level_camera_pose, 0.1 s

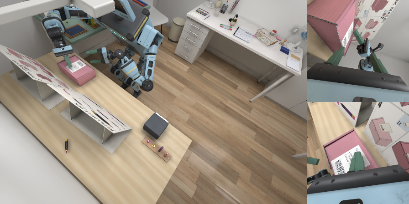R -446 779 727, 39 71 -59, -83 0 -56, 0. L -322 742 791, -97 12 -23, -11 -99 -9, 78. Base. Camera 878, 15 84 53, 98 -17 0
R388695432539571441417500444000 L419685448403512477489401491078 B500500500

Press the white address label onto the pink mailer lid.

R391693436539571441417500444000 L426679443403522489480403486083
